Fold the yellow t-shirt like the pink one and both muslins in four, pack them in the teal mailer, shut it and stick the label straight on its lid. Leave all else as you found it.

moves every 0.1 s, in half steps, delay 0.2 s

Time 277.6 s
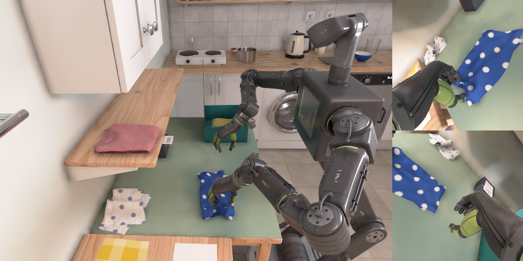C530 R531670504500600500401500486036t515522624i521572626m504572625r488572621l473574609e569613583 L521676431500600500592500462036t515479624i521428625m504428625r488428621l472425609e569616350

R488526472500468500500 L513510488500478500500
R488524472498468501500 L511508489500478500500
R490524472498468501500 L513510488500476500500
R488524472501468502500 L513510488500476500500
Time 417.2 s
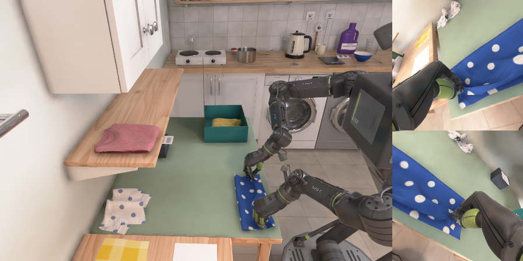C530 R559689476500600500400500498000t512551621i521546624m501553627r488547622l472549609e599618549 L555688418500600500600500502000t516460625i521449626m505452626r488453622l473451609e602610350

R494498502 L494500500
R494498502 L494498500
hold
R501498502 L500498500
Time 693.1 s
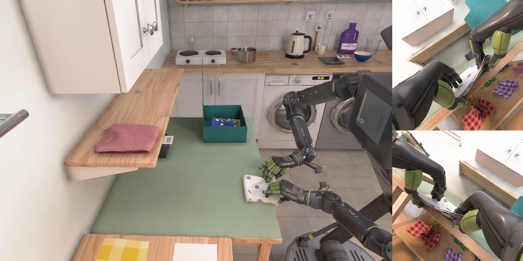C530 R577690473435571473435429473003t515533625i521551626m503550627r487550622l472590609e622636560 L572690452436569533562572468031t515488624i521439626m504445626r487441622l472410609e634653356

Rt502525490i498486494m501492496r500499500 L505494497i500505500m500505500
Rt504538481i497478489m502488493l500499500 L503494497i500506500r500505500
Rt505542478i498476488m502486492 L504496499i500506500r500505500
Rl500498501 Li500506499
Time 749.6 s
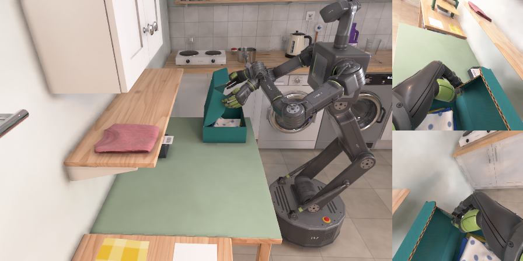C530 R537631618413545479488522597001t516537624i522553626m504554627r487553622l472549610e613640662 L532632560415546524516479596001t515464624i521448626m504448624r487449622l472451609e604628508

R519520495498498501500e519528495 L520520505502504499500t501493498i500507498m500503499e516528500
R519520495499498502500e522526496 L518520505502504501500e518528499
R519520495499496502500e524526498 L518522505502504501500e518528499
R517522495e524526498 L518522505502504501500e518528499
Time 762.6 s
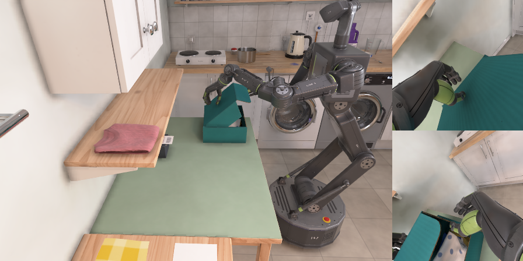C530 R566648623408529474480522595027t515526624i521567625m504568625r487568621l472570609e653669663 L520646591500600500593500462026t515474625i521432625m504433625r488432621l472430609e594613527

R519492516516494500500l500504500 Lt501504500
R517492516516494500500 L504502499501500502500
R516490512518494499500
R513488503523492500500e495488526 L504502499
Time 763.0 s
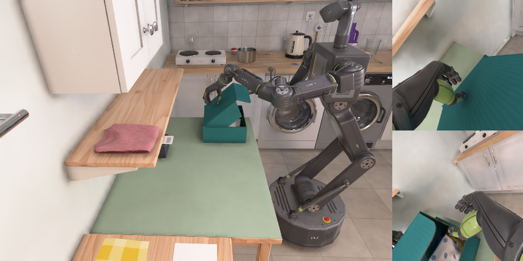C530 R569647626409533474476512596049t515515624i521579625m504579625r487580621l473581609e654667668 L520647591500600500593500462026t515474625i521432625m504433625r488432621l472430609e594614526

R511486495525490500500e487486522 L504502499
R510486491527490499500 L506502498t501503501
R509486489527490499500 L506502498
R509484489527490499500
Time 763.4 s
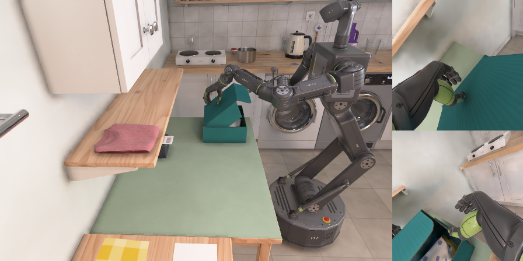C530 R571645627411538474470496595050t515514624i521579625m504579625r487580621l473582609e654665674 L520647591500600500593500462027t515474624i521432625m504433625r488432621l472430609e594614526

R509484489527490499500 L506502498
R509486489527490499500 L506504498
R511486487526490497500e483488513
R511484489527490499500e481486513 L503502497
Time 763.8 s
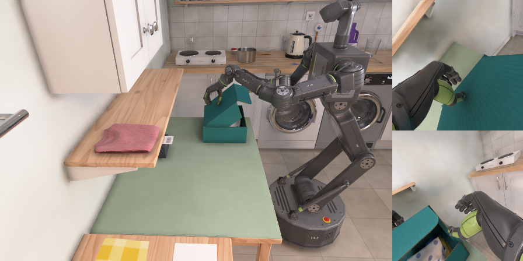C530 R573642625413543476463477590050t515514624i521579625m504579625r487580621l473582609e651663676 L521647591500600500593500462026t515474624i521432625m504433625r488432621l472430609e594614526

R509484489527490499500e485488512 L503502497
R509486489527490499500e486488510 L506504498
R509486487525490500500e486488508
R506488478524490498500 L506502498
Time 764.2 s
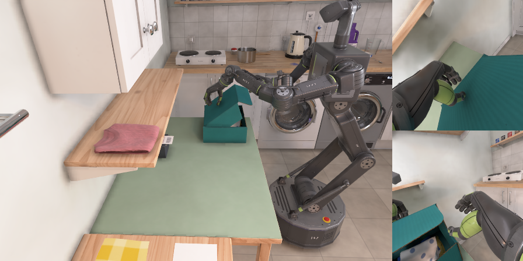C530 R575640623415549479457460581050t515514624i521579625m504579625r487580621l473582609e648661678 L521648591500600500592500462027t515474624i521432625m504433625r488432621l472430609e595615525

R504490468526490497500 Lt501502500
R502490462527490499500 L503502497
R502492462527490499500 L503502497
R503492464527490499500 L504502499
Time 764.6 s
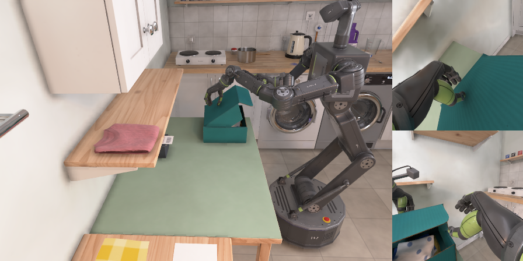C530 R576638619417554482450446568050t515514624i521579625m504579625r487580621l473582609e644659677 L522648591500600500592500462026t515474624i521432625m504433625r488432621l472430609e595615525

R503492464527490499500e471490485 L504502499t500502501
R502492462527488499500e469490484 L504502499
R503492464526488497500e472492483 L504502499
R505492464526490497500 L504502499
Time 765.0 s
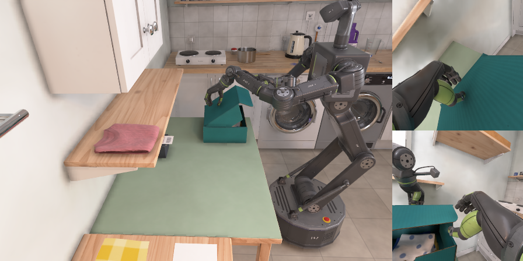C530 R577637611419557488446434552050t515514624i521579625m504579625r487580621l473582609e639658673 L522649591500600500593500462026t515474624i521432625m504433625r488432621l472430609e595615525

R503492464527490499500e485500475 L504502499
R503492464527490499500e495506472
R503494464524490498500e493504473 L504502499
R501500465518492499500e488498478
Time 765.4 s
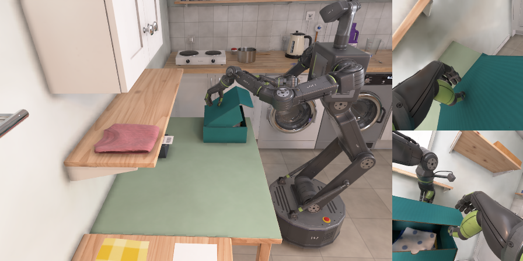C530 R577635603420560493442426533050t515514624i521579625m504579625r487580621l473582609e634658668 L522649591500600500593500462026t515474625i521432625m504433625r488432621l472430609e595616525

R499510467515494500500 L503502497
R500514469512494499500
R500514469512494499500 L504502499
R498512469513496501500
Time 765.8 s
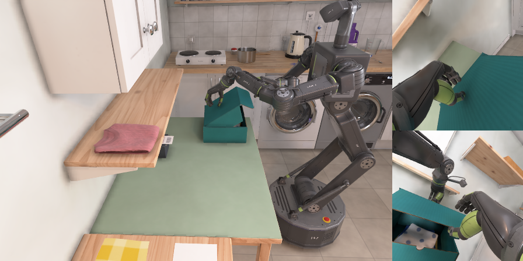C530 R577636596421561498440422517050t515514624i521579625m504579625r487580621l473582609e632658663 L522649591500600500593500462026t515474625i521432625m504433625r488432621l472430609e595616524

R497512468513496501500 Lt500503500
R499512467512494499500
R500514471512494499500 L504502499
R502508483
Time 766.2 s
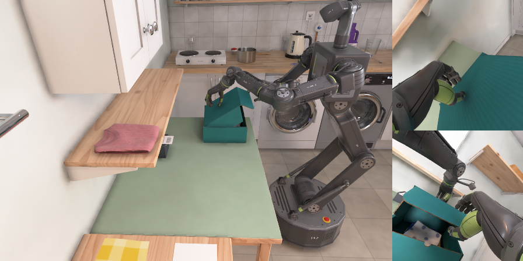C530 R576639589421561501439421508050t515514624i521579625m504579625r487580621l473582609e631658659 L523649591500600500593500462026t515473624i521432625m504433625r488432621l472430609e595616524

hold
R502498499
hold
hold
hold
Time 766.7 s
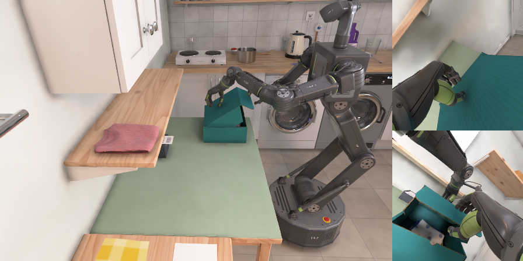C530 R576641585421561503439421502050t515514624i521579625m504579625r487580621l473582609e630658656 L523650591500600500593500462026t515473624i521432625m504433625r488432621l472430609e595616524

R502506499500502500500e496498501 L504498499
R502516499 L506498498t500504501
R504520499500502500500 L506498498
R504520499 L506496498
R502518499 L506498498
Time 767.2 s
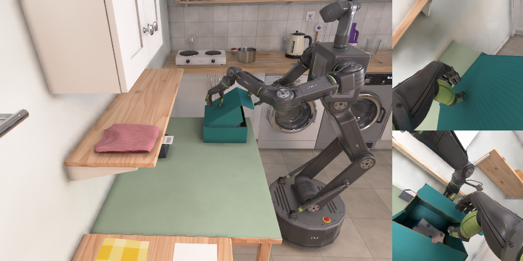C530 R576644585421561503439421503050t515514624i521579625m504579625r487580621l473582609e630658656 L523650590500600500593500462026t515474624i521432625m504433625r488432621l472430609e595616524

R502518499501500504500 L506502500
R502520499 L506504500
R501522502499500504500m500500501 L506504500
R501522502500500506500 L506504498t500502500
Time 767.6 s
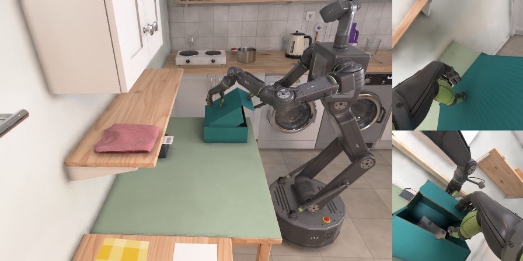C530 R576648585420560504440420503050t515514624i521579625m504579625r487580621l473582609e632660657 L524650590500600500593500462027t515475625i521432625m504433625r488432621l472430609e595617523

R501520502 L506502498
R498516501501500504500e499498504 L504502501
R498514501m499501500e497498503 L504502501t500502501
R496512501501500504500e499500502 L504502501
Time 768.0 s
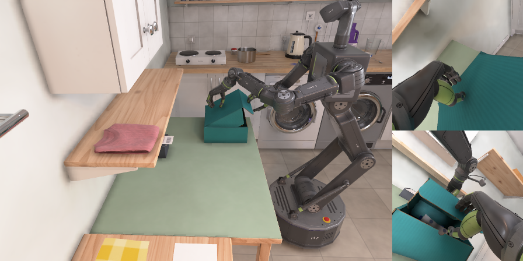C530 R576653585418558504443418503050t515514624i521579625m504579625r487580621l473582609e634661658 L525651590500600500593500462027t515474624i521432625m504433625r488432621l472430609e596618523

R496512501e501500504
R496512501499500502500 L504502499
R498512501499500502500m500501501 L504502501
R498512501501500504500 L504502501t501501500
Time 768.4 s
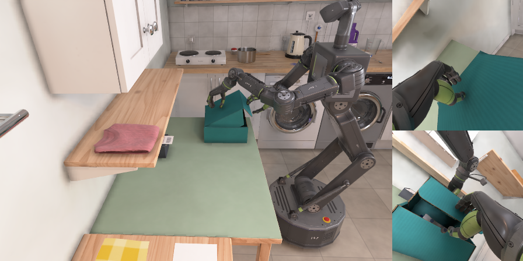C530 R575656585417555504445417502050t515514624i521579625m504579625r487580621l473582609e634661659 L525651590500600500593500462026t515474625i521432625m504433625r488432621l472430609e596618523

R496512501501500504500 L504502501
R494512502499500504500 L504502499
R494512502 L504502501
R494510502501500504500 L502502501
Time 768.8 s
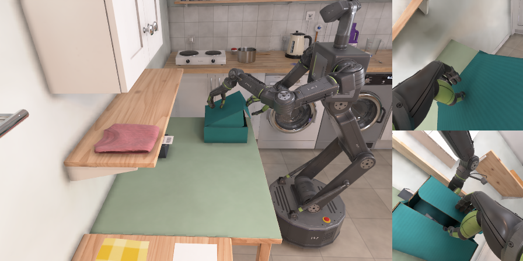C530 R574658585415553504447415503050t515514624i521579625m504579625r487580621l473582609e634661659 L526652590500600500593500462026t515474625i521432625m504433625r488432621l472430609e596618522

R494510502501500504500m500502500 L502502501
R494510502499500504500 L504502501
R494508502499500504500i501500501 L504502501t501502500
R494508502501500504500
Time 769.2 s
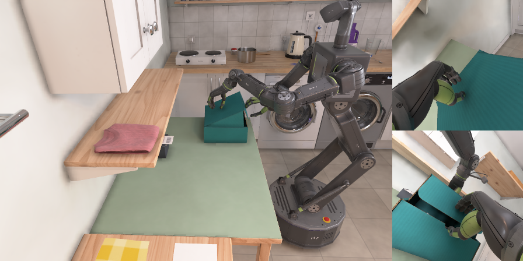C530 R573661585414550504450413502050t515514624i521579625m504579625r487580621l473582609e635661660 L526653590500600500593500462026t515473625i521432625m504433625r488432621l472430609e596619522

R494506500
R494504500501500502500i500501500m500499500 L504500501
R494502500499500504500 Lt500503500
R494504502i500502500 L504502499
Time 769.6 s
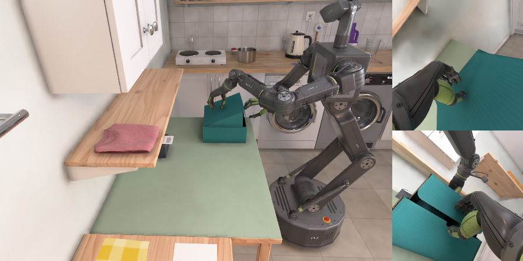C530 R571663585412548504452412502051t515514624i522578626m504581625r487580621l473582609e635661660 L526653590500600500593500462025t515473624i521432625m504433625r488432621l472430609e596619522

R494504502501500502500
R496502501 Lt500504501
Ri499503500 Lt500505501
hold
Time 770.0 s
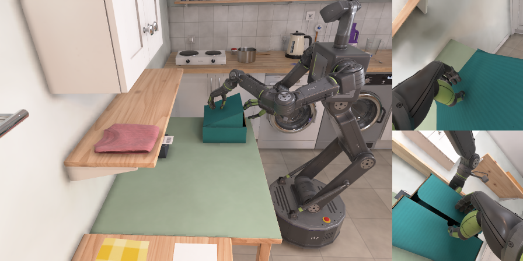C530 R570664585411545504455411502050t515514624i521578625m504580625r487580621l473582609e635661660 L526654590500600500593500462025t515472624i521432625m504433625r488432621l472430609e596619522

R498498501 Lt500505501
hold
hold
R496500501
R496502501i500503500 L504502501t500506501
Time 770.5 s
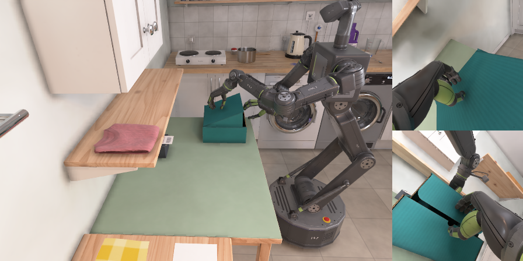C530 R570664585411545504455411502050t515514624i521579625m504580625r487580621l473582609e635661660 L526654590500600500593500462025t515473624i521432625m504433625r488432621l472430609e596619522

R496502501 Lt500506501
R496502501 L504504499t500506502
R496502501
R496502501 L504504499
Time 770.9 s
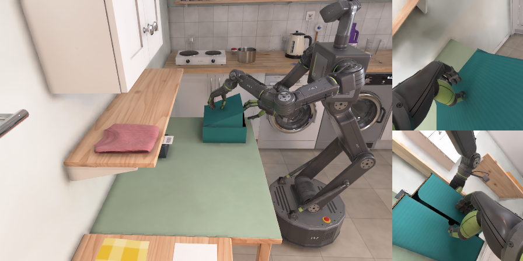C530 R570665585411545504455411502050t515514624i521579625m504580625r487580621l473582609e635661659 L526654590500600500593500462025t515473624i521432625m504433625r488432621l472430609e596620522

Ri500504501
hold
Lt499507501
hold
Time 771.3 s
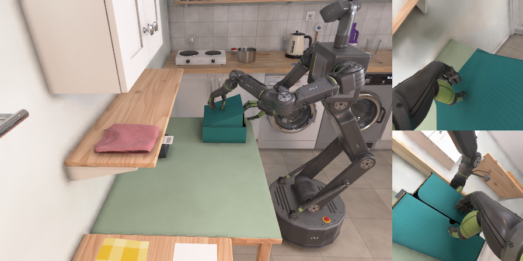C530 R569666585411546504455411502050t515514624i521578625m504579625r487580621l473582609e635661659 L526654590500600500593500462025t515473625i521432625m504433625r488432621l472430609e597620522

R499498502i500505500
R501500502 L504504499
R502502501i500505500 L506506500
R502504501i500505500 Lt499508500
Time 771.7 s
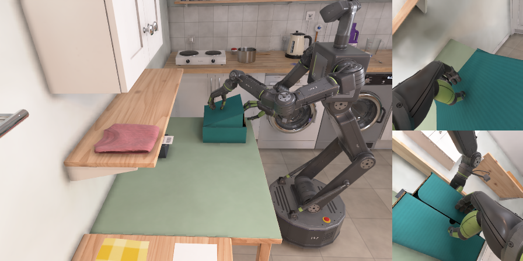C530 R570666585411546504454411502050t515514624i521579626m504579625r487580621l473582609e635661659 L526654590500600500593500462025t515473625i521432625m504433625r488432621l472430609e597620522

R502504501 L506506498
R502504501 L506508498
R504504501 Lt500508501
R504504501e495498497 L506506498
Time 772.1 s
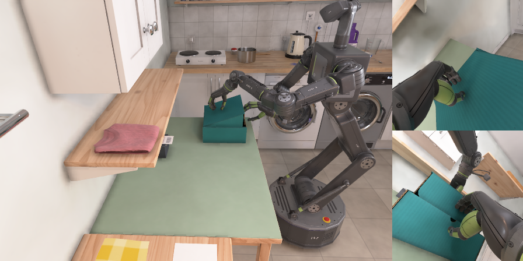C530 R570667585411546504454411502051t515514624i521580625m504579625r487580621l473582609e636662659 L527655590500600500593501462025t515473624i521432625m504433625r488432621l472430609e597620521

R506504500 L506506498
R508500500 L506508498
R512498499i499502500
R518496497
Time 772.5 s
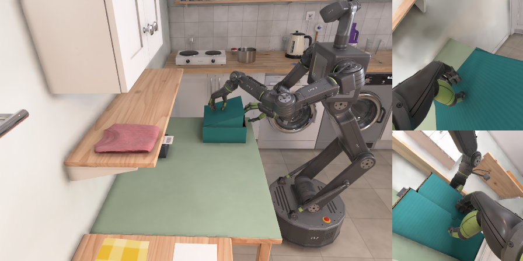C530 R571669585411546504454411502052t515514624i521582625m504579625r487580621l473582609e636662659 L527656590500600500593500462026t514474624i521432625m504433625r488432621l472430609e597621521

R520494499i500497500 L504502499t501506501
R515494500
Lt501505501
Ri500499500
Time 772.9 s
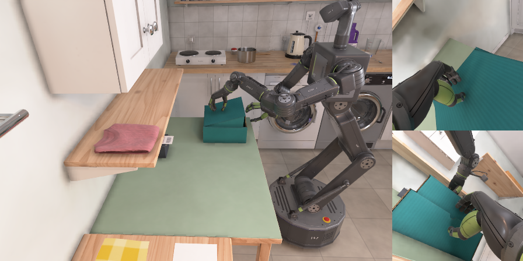C530 R574668585411546504454411502051t515514624i521581625m504579625r487580621l473582609e637663659 L528656590500600500593500462028t515476624i521432625m504433625r488432621l472430609e597621521

Ri500499500 Lt501504501
Lt501503501
L504506499
L506508498t501502501
L506510498
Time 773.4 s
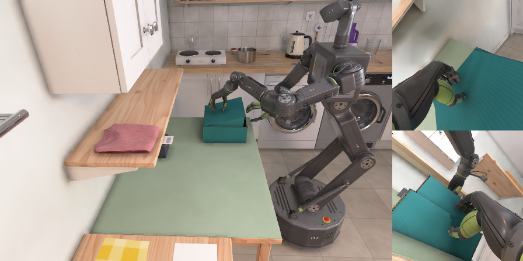C530 R575668585411546504454411502051t515514624i521580625m504579625r487580621l473582609e638663659 L528656590500600500593500462028t515476625i521432625m504433625r488432621l472430609e597621521

L504508499
L504508501t501502500
L504508501
L506510500500500500500
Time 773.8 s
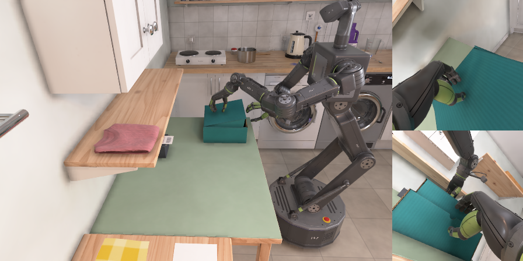C530 R575668585411546504454411502051t515514624i521579625m504579625r487580621l473582609e637663659 L528658590500600500593500462028t515475625i521432625m504433625r488432621l472430609e598622521

L506510500t501501500
L504510501
L504510501
L504510501t501501500
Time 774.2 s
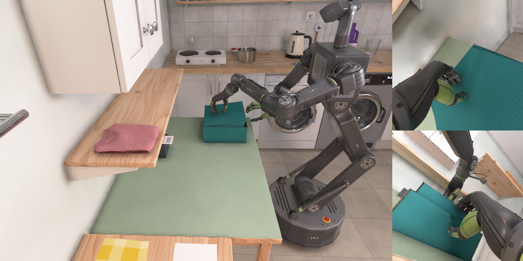C530 R575668585411546504454411502051t515514624i521579625m504579625r487580621l473582609e637663659 L529660590500600500593500462027t515475625i521432625m504433625r488432621l472430609e598623521

L504510499
L504508499
L504506501e499498498
L504506501
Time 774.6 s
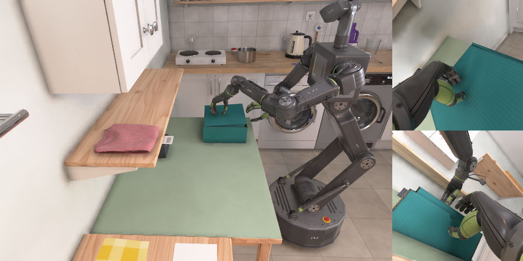C530 R575668585411546504454411502051t515514624i521579625m504579625r487580621l473582609e637663659 L529662590500600500593500462026t515474624i521432625m504433625r488432621l472430609e598624520

L502506501
L504508501
L504508501
L504508499t501501501
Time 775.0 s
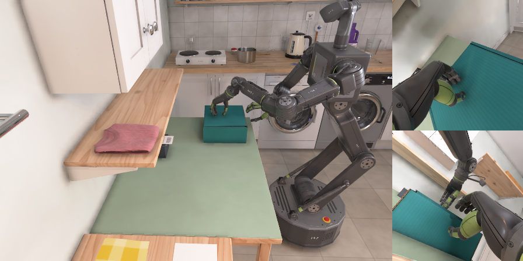C530 R575668585411546504454411502051t515514624i521579625m504579625r487580621l473582609e637663659 L529664590500600500593500462026t515474624i521432625m504433625r488432621l472430609e598624520

L502508499t501500500i500499500
L502508499t500494499i500501500m500501500
Lt499499500m500500501
R500498500 L504506499i501500501
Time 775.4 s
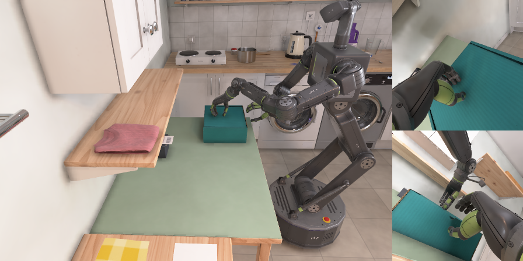C530 R575668585411546504454411502051t515514624i521579625m504579625r487580621l473582609e637663659 L529665590500600500593500462026t516474625i521432625m504433625r488432621l472430609e599625520

L504508499
Lt500501500m500499500
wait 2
L504506501
L504504501
L504500501
L504496501
L502492501
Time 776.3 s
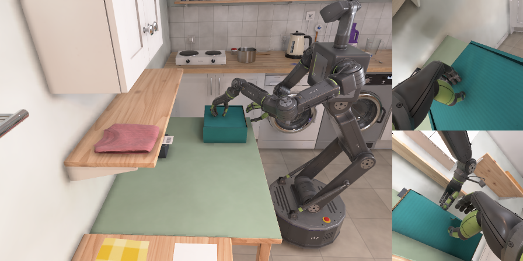C530 R574668585411546504454411502051t515514624i521579625m504579625r487580621l473582609e637663659 L529665590499600501593501462026t515474625i521433625m504433625r488432621l472430609e599625520

L502488499
L502482499
L502482499
L500480500
